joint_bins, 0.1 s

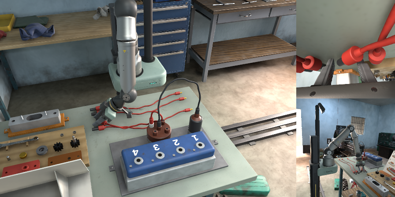R joints 12 36 -2 129 -76 49 -20, 371 -250 16, -18 -72 -67, 97 -24 0, 44. Torso joints 527. Base. Camera 1272 -255 819, -76 23 -61, 29 96 -1

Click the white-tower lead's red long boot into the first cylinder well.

128 128 128 128 128 128 128 103 128 128 128 128
